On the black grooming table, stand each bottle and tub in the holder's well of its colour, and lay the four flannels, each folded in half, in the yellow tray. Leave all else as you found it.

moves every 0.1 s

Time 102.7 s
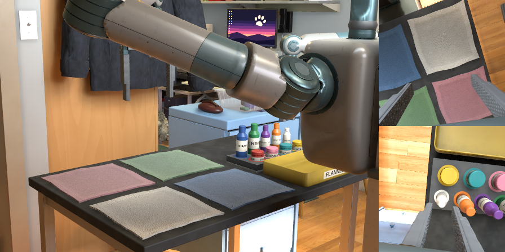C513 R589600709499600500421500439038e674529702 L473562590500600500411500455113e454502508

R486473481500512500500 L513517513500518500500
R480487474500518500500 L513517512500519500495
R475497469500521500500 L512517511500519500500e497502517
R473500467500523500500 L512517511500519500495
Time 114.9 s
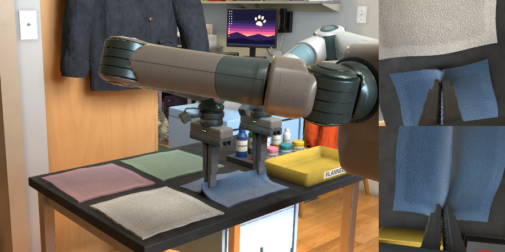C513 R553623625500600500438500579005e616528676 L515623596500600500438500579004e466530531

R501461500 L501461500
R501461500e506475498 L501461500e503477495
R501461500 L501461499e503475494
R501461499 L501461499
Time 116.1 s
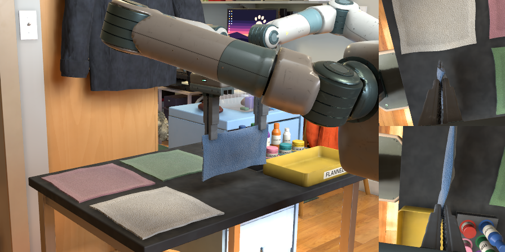C513 R553590625500600500438500578005e622508673 L515590595501600499438501579004e468512526

hold
hold
hold
hold
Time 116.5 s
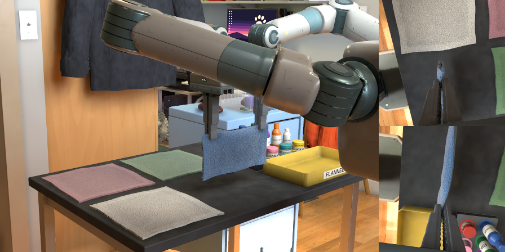C513 R553590626500600500438500578005e622508673 L515590596501600499438501579004e468512526

hold
hold
hold
hold
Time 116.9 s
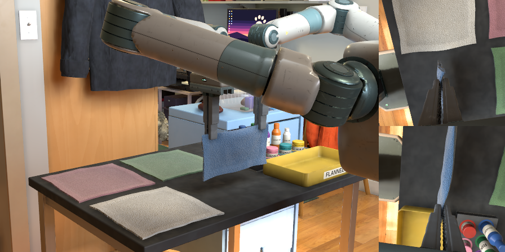C513 R553590626500600500438500578005e622508673 L515590596501600499438501579004e468512526

hold
hold
hold
hold
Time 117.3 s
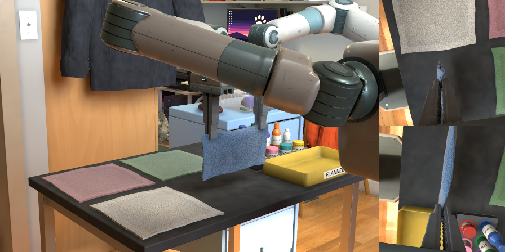C513 R553590626500600500438500578005e622508673 L515590596501600499438501579004e468512526

hold
hold
hold
hold
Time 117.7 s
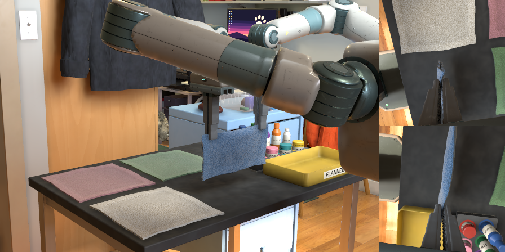C513 R553590626500600500438500578005e622508673 L515590596501600499438501579004e468512526

hold
R506499502 L506498502
R512498505 L512498505
R519497509e518498506 L519497509e507493518
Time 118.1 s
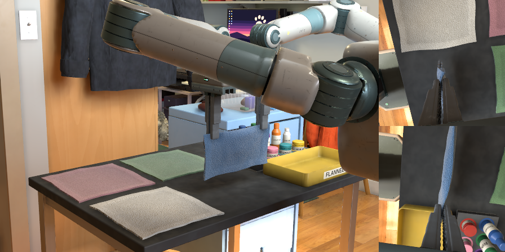C513 R555590627500600500438500578005e623508674 L517590596501600499438501579004e469511527

R524496513 L525496512
R530495516 L530495515501499501500
R535495518 L535495517
R538495519500499499500 L538495518
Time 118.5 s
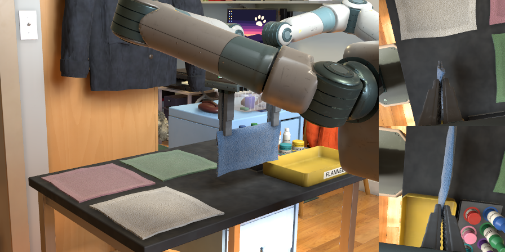C513 R565588632500600500438500578005e634508677 L527588602500600500438500578004e473508536

R539495519 L539495518
R539496519e544502509 L540495518500499500500e520491538
R540496519e545502508 L540496518e522490537
R541496518e547504507 L541496517501499500500
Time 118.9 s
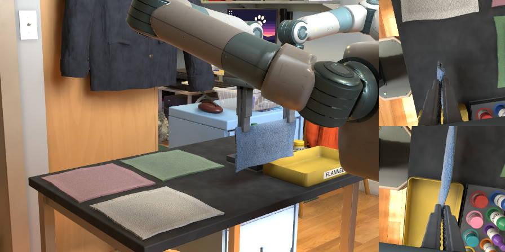C513 R578587639500600500437501578005e649508680 L540587608500600500437500578004e479505549

R541496516e547506506 L542497516
R541497515e546505503 L542497514
R541497514 L542497513
R542498512 L542498512
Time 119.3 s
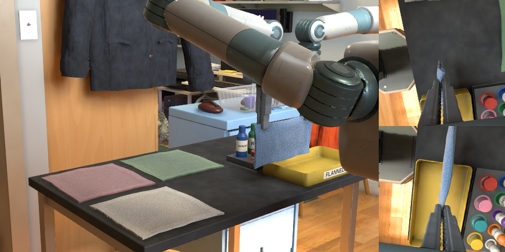C513 R592586644500600500437501578005e665510681 L554586613500600500437500577004e488502561

R543498511 L542499511
R543499510 L543499510
R543499510 L543499510
R542499509 L542499509e532496529
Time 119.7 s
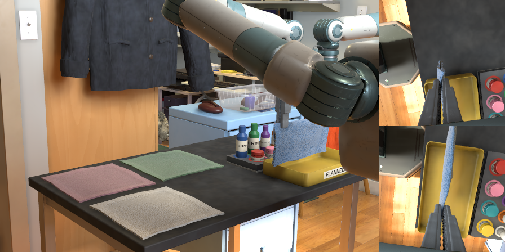C513 R606586648500600500437501578005e682514680 L569586617499600500437500577004e498500572

R542498509 L542499509e534495528
R542498509 L542499509
R542499509 L542500509
R541502509e548517485 L541503509
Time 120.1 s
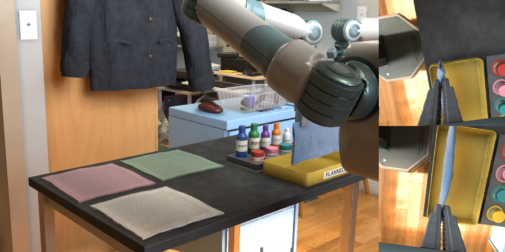C513 R621586651500600500437501578005e699519677 L583586621499600500437500577004e509499581

R538506508e544517484 L537507508
R529513506 L528513506
R518519503 L518519503
R509523501 L508523501
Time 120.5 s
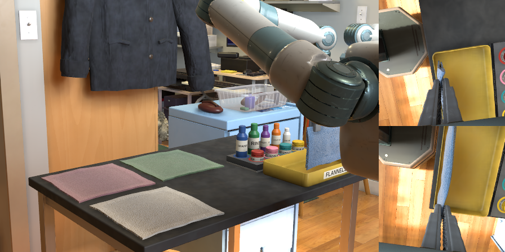C513 R630591654501600499437501578005e712525672 L593591623500600500437500577004e518501588

R503523500 L503524500
R501520499501499500500 L500521499
R500516499 L500516498
R500510498 L500510498
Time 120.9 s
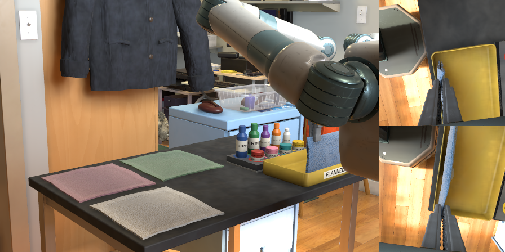C513 R631598654501600500436501577005e712529672 L593598623500600500437500577004e519505590

hold
hold
R500499499
L500499499
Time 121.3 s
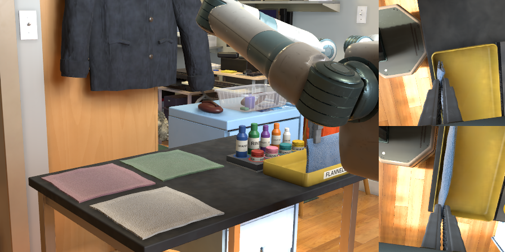C513 R631599654501600500436500577005e712529672 L593599623500600500437500577004e519506591

hold
hold
hold
R499499498 L499499498
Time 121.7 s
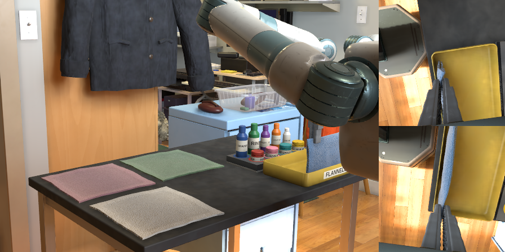C513 R631599654501600500436500577005e712529672 L593599623500600500437500577004e519506591

hold
hold
L499499498
hold
hold
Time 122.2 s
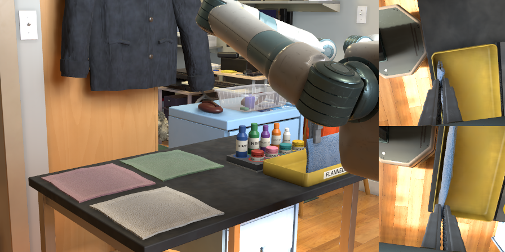C513 R630599654501600500436500577005e712529672 L593599623500600500437500577004e519506590

hold
hold
hold
R499504499500500501500 L499504499e502501502
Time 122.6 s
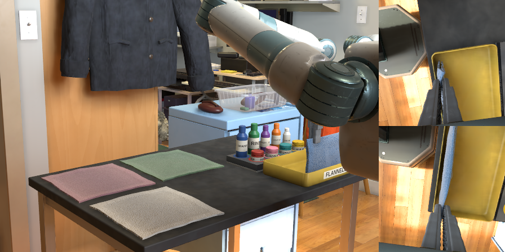C513 R630599654501600500436500577005e712529672 L593599623500600500437500577004e519506590

R498509501 L498508501e502504503
R495512504499500500500 L495511504499499499500e499509503
R492511509498500499500 L493511508498499498500
R489509511497500498500 L490510511497499497500
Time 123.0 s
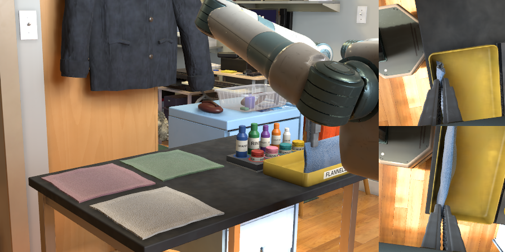C513 R629603656501600498436502577005e711530673 L591603625501600499436502577004e518508591

R488509512496500497500 L488510512496500497500
R488509512496500497500 L488510512496500497500
R489510512496500496500 L489510511496500496500
R490510511496500496500 L489510511496500496500
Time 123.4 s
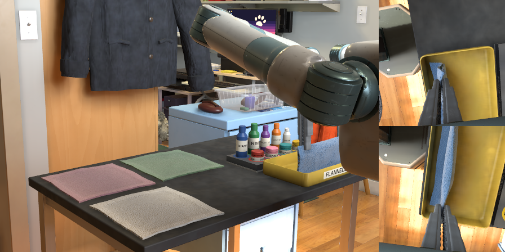C513 R625607660505600493437509577005e706531676 L587607629505600493436508577004e515514591

R490511511496500496500 L489511511495500496500
R490512511496500496500e481500508 L490512510495500496500
R490512511496500496500 L491513510495500496500
R491512510496500496500 L491513510496500496500
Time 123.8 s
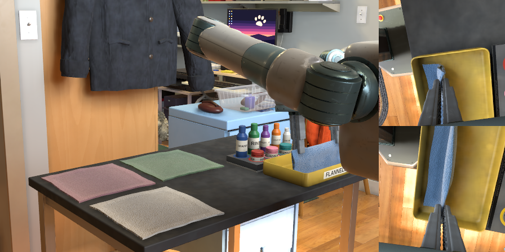C513 R621611664510599488437516576005e699531679 L584611634510599487437516576004e512522592

R491513510496500496500 L490513510496500496500
R491513509496500497500 L490513510496499496500
R490513510496500497500 L491514509496499497500
R491514509496500497500 L491514509496500497500
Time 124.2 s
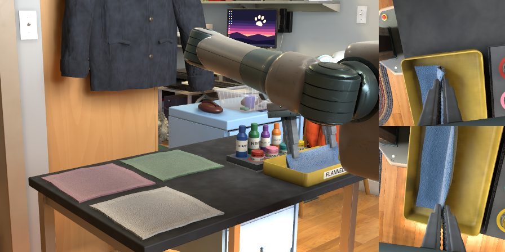C513 R618616668514598483438522575005e693532681 L581616637514597483438523575004e511529592

R491514509496500497500 L491515509496500497500e502518504
R492515509496500497500 L491515509496500497500
R492515509496500496500 L492515509497500497500
R492515509496500496500 L492515508497500497500
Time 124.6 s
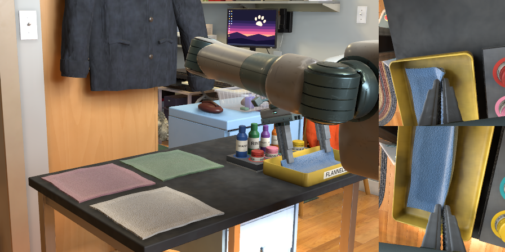C513 R615621672518596477439529574005e687534683 L578621641518596478439528574004e511534593

R492514508497500497500 L492514508497500496500
R493512507497500497500 L493513506496500497500
R495510505 L495510505497500497500
R497506503498500498500 L497507502
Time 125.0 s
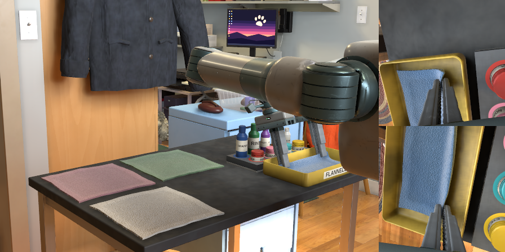C513 R613626674521594474440533573005e681537685 L576626643521594474440534572004e512541594

hold
R499500499
hold
L500499499
hold
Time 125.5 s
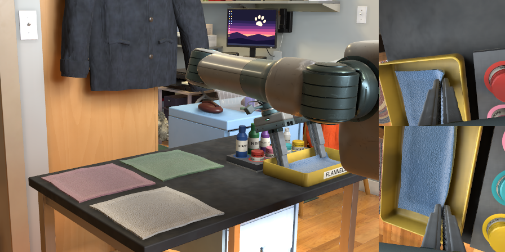C513 R613626674521594473440534573005e679537685 L575626644522594474440534572004e512542594

R500499499500500500515 L500499499500500500515
hold
hold
hold
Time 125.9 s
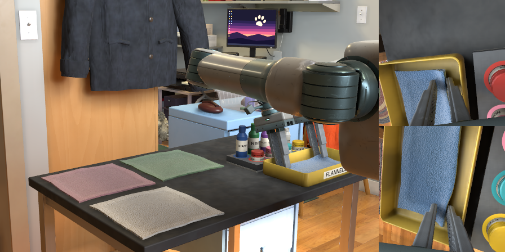C513 R613626675521594473440534573020e680537685 L575626644522594474440534572019e512542594

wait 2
R499492501 L498492501
R497485503501500500503 L497485503500501500503
R496477504502500501500 L496476505501501501500
R496473503504499502511e502485498 L496472504503500502511e501479500
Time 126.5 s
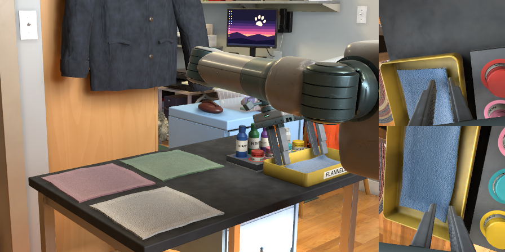C513 R612623676521594474440534573023e680536685 L575623645521594474440534573022e512540594

R497470500506499505500 L496470500506500505500
R498469497509500507507 L497469497509500507507
R499469495511500509500 L499469494510500509500
R499469494511500510508 L500468494511500509508
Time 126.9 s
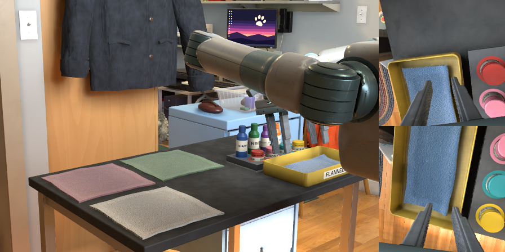C513 R611613676514597483438522575038e685530683 L574613645515597482438523575037e511529592

R499469494511500510500 L499469494511500510500
R499470494511500509504 L499470494512500509504e501462491
R499473495510500508500 L499474494510500508500
R499478495508500506500 L499478495508500506500
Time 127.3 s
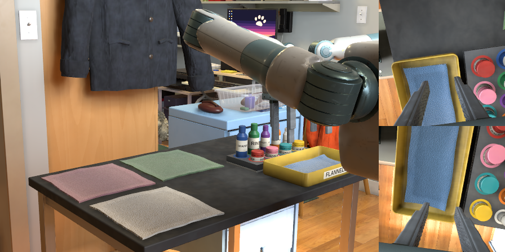C513 R611603674503600496436505577050e693527680 L573603643504600496437506577049e511516589

R500486496505500504500 L499486497505500504500
hold
hold
hold
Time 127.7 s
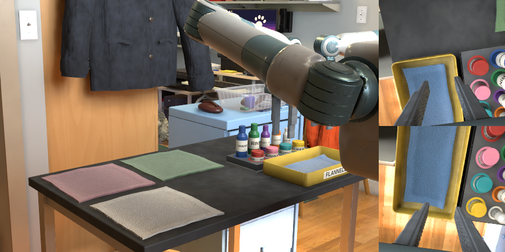C513 R611600673500600500436499577050e695526679 L573600643500600500436500577049e511511588

hold
hold
R493499493 L494499493
R485500487e482495505 L486500487
R474500477e469492508 L474500477
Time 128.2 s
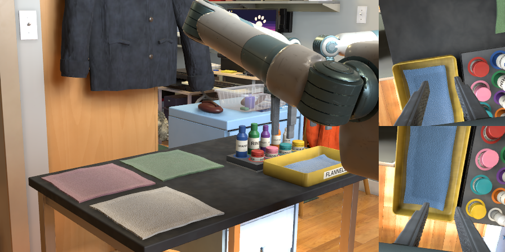C513 R610600673500600500436500577050e693525680 L573600642500600500437500577049e509511587

R465501470500501500503e457489509 L465501470500501500503
R458501464 L458501464
R455501460 L454502461e461498462
R453501459 L452502460
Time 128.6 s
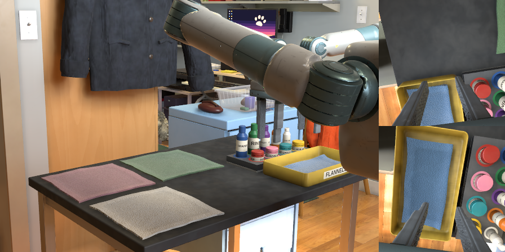C513 R596600661500600500437500578053e677521683 L558600631500600500437500578052e497510576

R452502458 L452502459
R452502458e432492499 L452501458
R452502458499501500500e433492496 L452501458
R452501458 L451502458
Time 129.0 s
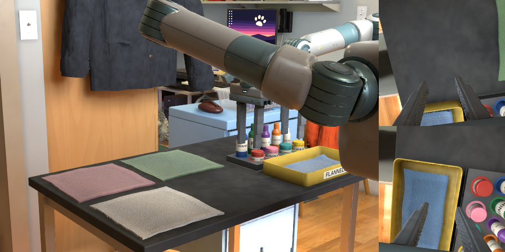C513 R580601648500600500437500578053e655518684 L542601618500600500437500578052e483511560

R452502457500501500503 L452502458499501500503e469504447
R452502457 L452502459
R452502458 L452502459
R452502458 L452502459
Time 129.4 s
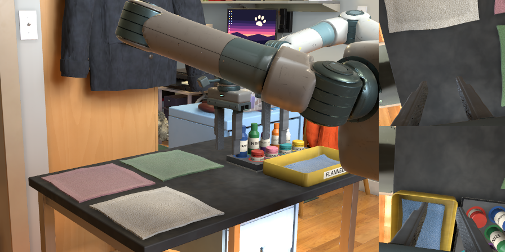C513 R563602634501600501438500578056e632517679 L525602604501600500438500578055e473512541

R453503458499501501500e441501478 L452503459500500501500e480509441
R453504458 L453504459e483509440
R453505459 L453505459e486511440
R453506460 L453506459e489514442
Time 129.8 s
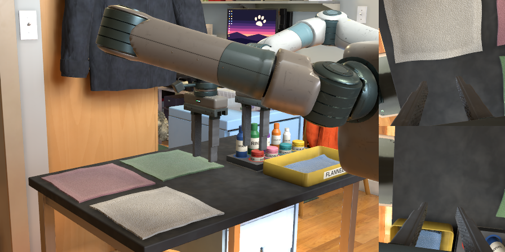C513 R547604620501600500439501579056e611517671 L509604590500600500438500578055e466515519

R453508460 L453507459e491516441
R453508460 L453508460e494517442
R454509459 L454508460e497517444
R454509460 L454508460e500517446
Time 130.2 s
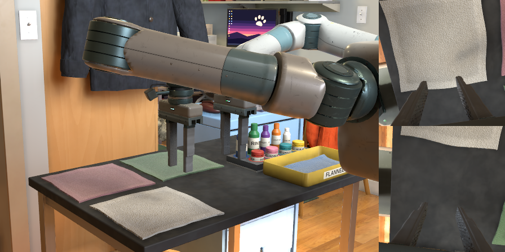C513 R532606608501600500439501579056e593520660 L494606578500600500438500578055e463521499

R454508460 L454508460e503516448
R454509460 L454509460
R454509460 L453508460
R454509461 L454509460
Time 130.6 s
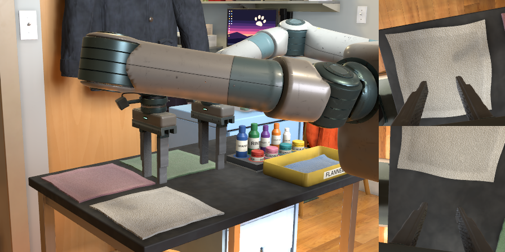C513 R514610593501600500439501579056e578524646 L476610563500600500438500578055e465527480

R456511462 L456512462
R464519468 L464519468
R473527477 L473526477e504512482
R485533487 L485532487
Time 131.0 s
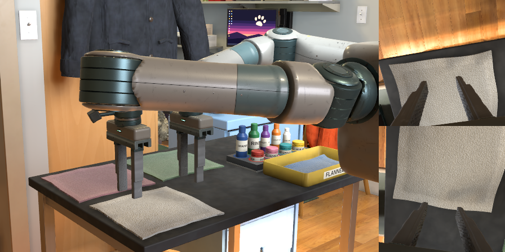C513 R500616582501600500439501579056e567531631 L462616552501600500438500578055e467533469

R493534495 L493533494
R499531499 L499530498
R500525499 L501525499
R502515499 L501515499
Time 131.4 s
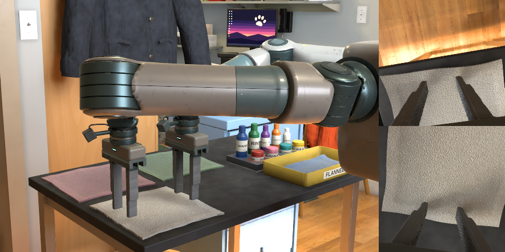C513 R498627581501600500439501579056e565538629 L460627551500600500438500578055e467536469

L501507499
R501501500 L501501500
hold
hold
L501499500500501500500
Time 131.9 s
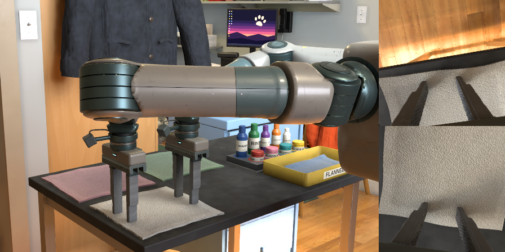C513 R498629581500600500439500579056e565539629 L460629550500600500438500578055e467536469

hold
hold
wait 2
R502499500 L502498500
R503499501 L502498501
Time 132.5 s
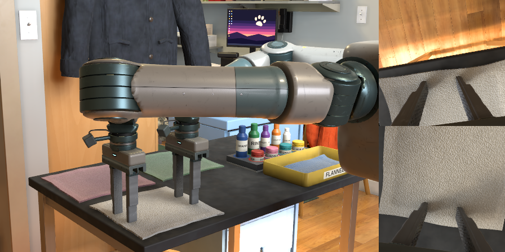C513 R498629580500600500439500579056e565539629 L460629550500600500439500579055e467536469

hold
L502498501
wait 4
R501500500 L501500500
R501502500 L501501500
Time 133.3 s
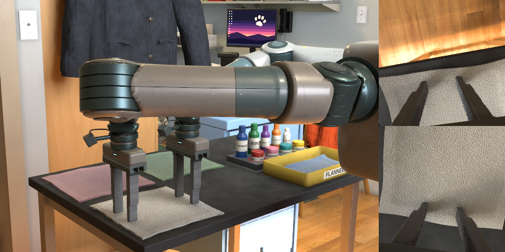C513 R499629581500600500439500579056e565539629 L461629551500600500439500579055e466536470

L501502500
R501502500 L501502500
R502502500 L502502500
R502503500500500500493 L502502500500500500493
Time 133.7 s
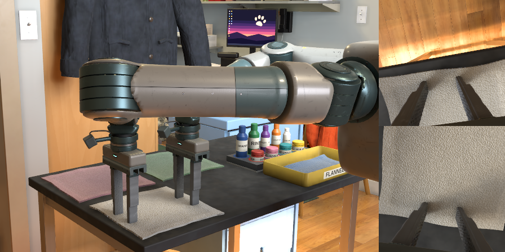C513 R499630581500600500439500579056e565540629 L461630551500600500439500579055e466537470

R501502500 L501502500
R501501500500500500493 L501502499500500500493
R501501500 L501501499
R501502500500500500496
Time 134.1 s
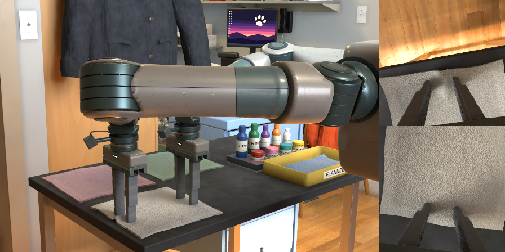C513 R499630581500600500439500579046e565540629 L461630551500600500439500579042e466537470

hold
R501501500
hold
R501501500500500500493 L501502499500500500493
hold
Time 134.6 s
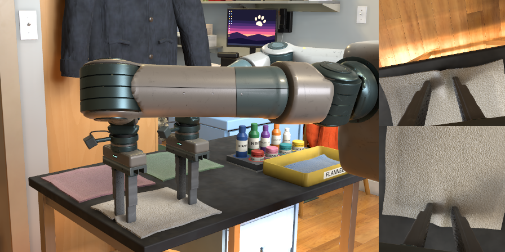C513 R499630581501600500439501579036e565540629 L461630551500600500439500579041e466537470

R501502500500500500493 L501501499
L501501499499500500493
R501501500500500500497
L501501499499499500497
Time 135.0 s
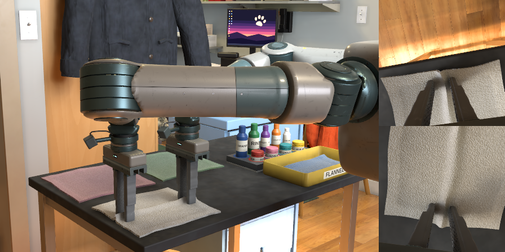C513 R499630581501600500439501579028e565540629 L461630551500600500439500579030e466537470

hold
R501499500 L501499500500500500500
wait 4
R501500500
hold
R501501500 L501501500
hold
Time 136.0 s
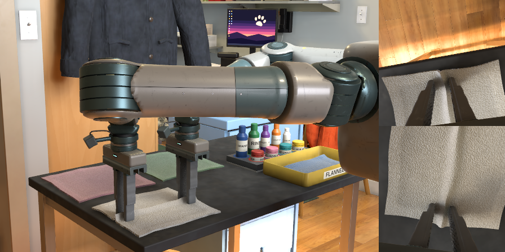C513 R499630581501600500439501579028e565540629 L461630551500600500439500579027e466537470

R501501500500500500493 L501501500500500500493
R501502500
R501502500500500500493 L501502499500500500493
R501501500
